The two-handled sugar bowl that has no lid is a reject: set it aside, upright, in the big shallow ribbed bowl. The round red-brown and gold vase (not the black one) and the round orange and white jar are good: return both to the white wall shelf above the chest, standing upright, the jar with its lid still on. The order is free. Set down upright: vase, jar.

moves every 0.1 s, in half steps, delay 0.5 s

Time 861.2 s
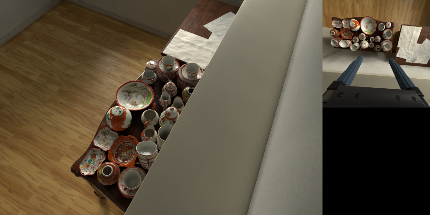C558 R523608462500600500547500588080e485580408

hold
R496510489500496500500e483498489
R490524472500490498500e458494476
R483540448497484497500e435502463
R475556432497480497500e420518454
R471564422499476496500e412530453
R473566420499474496500e403528459
R473566420499474496500e400524470
R471566422499474496500e400522481
R471566422499476496500e407534485
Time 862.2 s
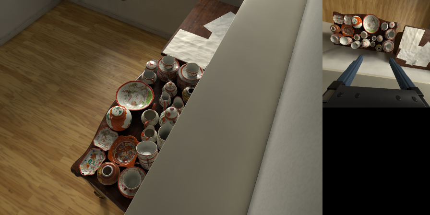C558 R520615454502600499539500592080e477580403

R471568422499476496500e419556487
R470570425499474496500
R466572429499474494500
R463574434499476494500
R461576441499476494500e422566517
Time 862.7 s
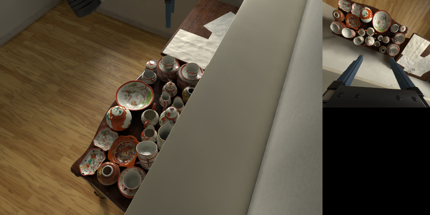C558 R512634432506600500515500599080e449588393

R458580448499476494500
R457582450499478494500
R454584457501478494500
R451586463501478494500e432550547
R449588472501480494500
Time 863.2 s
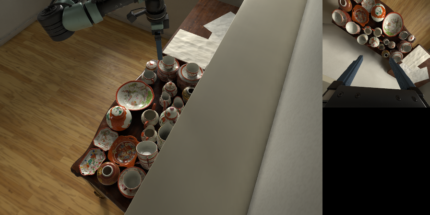C558 R502654412511599502491499600080e427608392

R447588481501482494500e444560561
R444588487501484494500e449558566
R443588494501484494500
R443588500503484493500
R442588506503486495500
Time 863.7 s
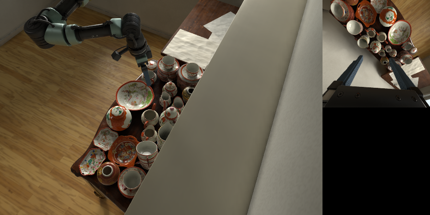C558 R489678400517598506471500596080e406625403

R442588515503488495500
R443586520503490493500
R441584523503492493500
R440582527503492495500
R443584529505492495500
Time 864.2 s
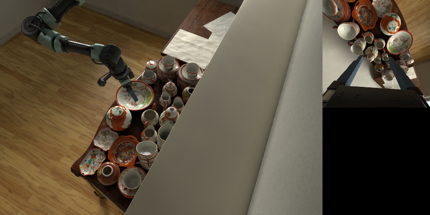C558 R474703399522597511456500590080e392639421

R451588527505492493500
R460592521503492493500
R470594515503492495500
R484582510503492497500
R493558504502494498500
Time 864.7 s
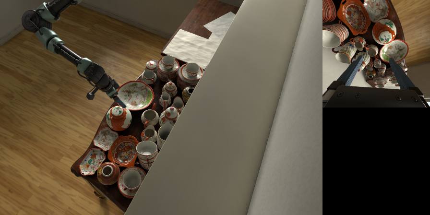C558 R458727405527595516448500586080e384644438

R498532500502498498500
R500512500
hold
hold
R500502500
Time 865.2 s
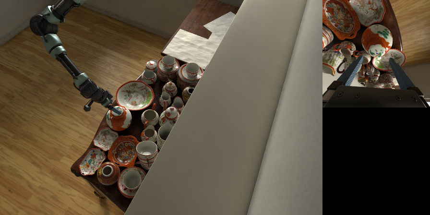C558 R449752410531593522442500581080e387652444

R504512501
R511526504
R507536503
R502538502
R500532500
R500522500
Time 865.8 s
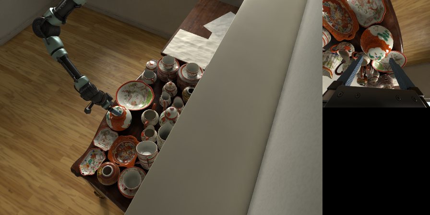C558 R449755410532592522442500581080e388654443

R500510500
hold
hold
R500500500500500500479
hold
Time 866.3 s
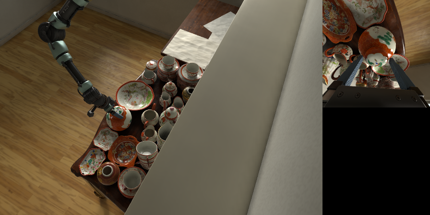C558 R450763410532592523442500581080e393659442

hold
hold
R500498500
R500486500
R500472498
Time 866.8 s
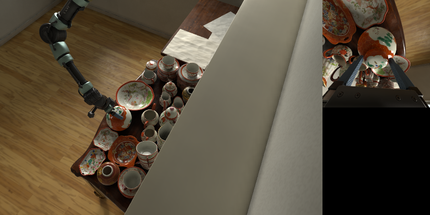C558 R450765410531592523442500581072e393659442

R500462498
R500458500
R500464502
R500474500
R500486500
hold
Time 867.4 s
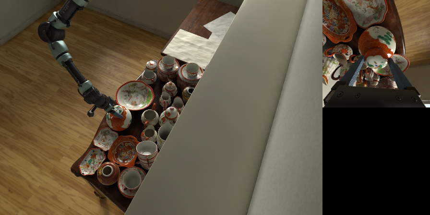C558 R450763410531592522442500581072e392658442

hold
R502478498500506500500
R505452495500514500500
R514428489500522500500
R524412478500528500500
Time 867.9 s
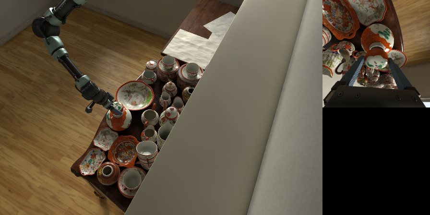C558 R450753410531592522442500581072e388654443

R534408470500532500500e489484504
R543412464500532500500e499494494
R548414459500530500500
R550416457502530500500
R548418457502530498500
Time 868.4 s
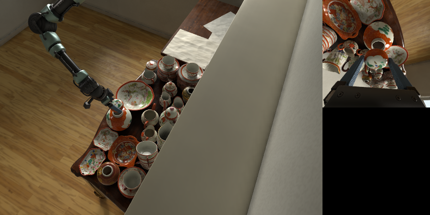C558 R452744409534592519451500587072e385650445

R548416459500530498500
R546416457500530500500
R546416455500530500500
R546416455500528500500
R544416458500528498500
